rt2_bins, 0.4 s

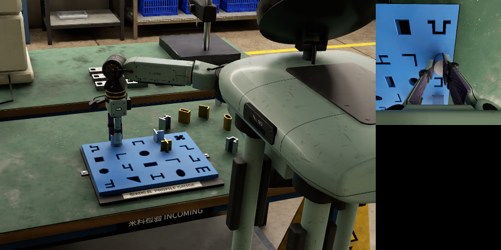R 771 283 48, 0 0 -100, 100 1 0, 18. Base. Camera -737 597 851, 84 -31 -44, -33 -94 4

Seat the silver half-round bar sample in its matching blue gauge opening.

0 128 128 124 128 128 128 236 128 128 128
